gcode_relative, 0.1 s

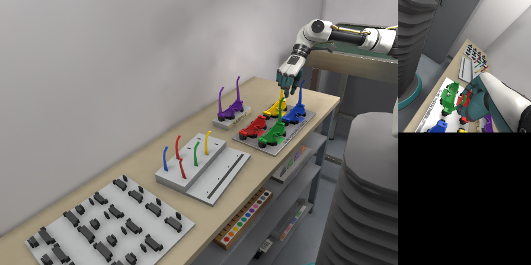R 380 -323 182, 2 12 -99, 26 96 12, 13, tips 15 27 124, 15 67 126, 6 43 77, -10 41 66, -21 39 59. Base. Camera 154 675 697, 45 -69 -56, -86 -50 -9

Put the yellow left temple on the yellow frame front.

G91 G1 X5.8 Y9.9 Z4.9 A0.3 B0.0 C0.5 S13.6
